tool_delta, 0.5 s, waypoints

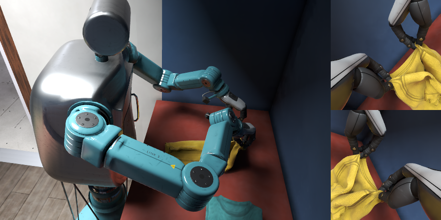R 300 741 709, 12 99 5, 90 -13 41, 0, tips 17 46 122, 23 57 126, 5 52 124. L 299 740 839, 12 99 -4, -93 13 33, 0, tips 17 -46 121, 22 -58 126, 3 -51 122. Base. Camera 886, 1 63 78, 100 -1 0

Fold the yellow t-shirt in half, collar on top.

R503496492500500500500t503530483i497473487m500489494 L502504492500500500500t503473484i497528486m501506496 B500500500
